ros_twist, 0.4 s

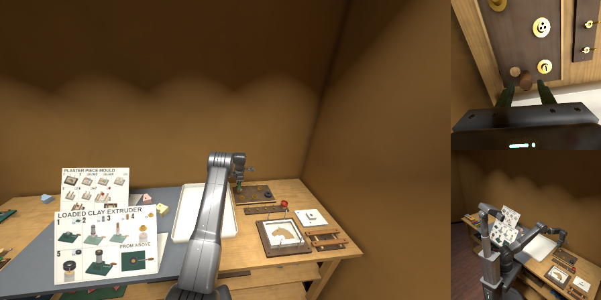R 672 -407 83, 0 1 -100, -95 32 0, 48. Base. Camera -81 -34 796, 84 -30 -45, -34 -94 0

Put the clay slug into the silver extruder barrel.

twist: {linear: {x: -0.002, y: -0.001, z: -0.012}, angular: {x: 0.00, y: 0.00, z: 0.00}}
gripper: {position: 0.020}
cmd_vel: {linear: {x: 0.000, y: 0.000}, angular: {z: 0.000}}
